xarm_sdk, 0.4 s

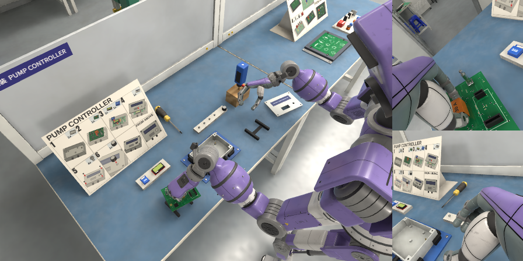R 483 -149 162, -6 70 -71, 100 9 0, 40, tips 15 19 124, 21 74 125, 4 74 125, -12 75 122. L 501 318 83, 1 -1 -100, -42 -91 0, 10, tips 15 -30 124, 16 -64 125, 7 -45 63, -10 -43 56. Base. Camera 214 596 1006, 35 -48 -80, -82 -57 -2
right.set_servo_cartesian([482.7, -148.6, 161.5, 179.9, -44.8, 95.2])
right.set_gripper_position(354)
right.move_thumb(15.3, 19.2, 124.0)
right.move_index(21.1, 74.3, 125.0)
right.move_middle(3.9, 74.0, 125.0)
right.move_ring(-12.2, 74.9, 121.7)
left.set_servo_cartesian([500.9, 317.6, 83.3, -180.0, -0.8, -24.6])
left.set_gripper_position(85)
left.move_thumb(15.1, -29.6, 123.8)
left.move_index(15.5, -63.6, 125.0)
left.move_middle(6.6, -44.8, 62.6)
left.move_ring(-10.1, -43.0, 55.6)
base.move(0.0, 0.0, 0.0)

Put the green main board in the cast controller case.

right.set_servo_cartesian([482.7, -148.5, 161.5, 179.9, -44.8, 95.2])
right.set_gripper_position(358)
right.move_thumb(15.4, 18.8, 124.1)
right.move_index(21.1, 74.5, 125.1)
right.move_middle(3.9, 74.2, 125.0)
right.move_ring(-12.2, 74.7, 121.7)
left.set_servo_cartesian([506.0, 293.1, 85.1, -179.7, -1.3, -47.6])
left.set_gripper_position(0)
left.move_thumb(20.0, -67.7, 105.7)
left.move_index(22.9, -26.8, 105.2)
left.move_middle(6.6, -44.9, 62.6)
left.move_ring(-10.1, -43.1, 55.5)
base.move(0.1, -0.2, 0.0)
